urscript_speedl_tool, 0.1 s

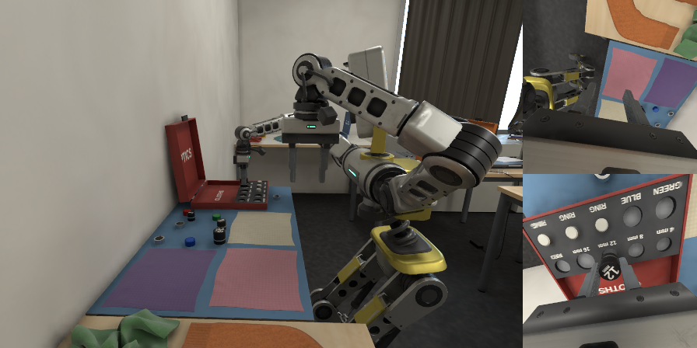R -77 385 1220, 0 100 0, -4 0 -100, 34. L 97 175 581, 0 100 0, -100 0 4, 50. Base. Camera 466, 0 28 96, 100 0 0

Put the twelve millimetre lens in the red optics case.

speedl(in_tool([0.000, 0.000, 0.021, 0.00, 0.00, 0.00]), a=5) # right
rq_move(189) # right
speedl(in_tool([0.000, 0.000, 0.000, 0.00, 0.00, 0.00]), a=5) # left
rq_move(140) # left
set_base([0.000, 0.000, 0.00])
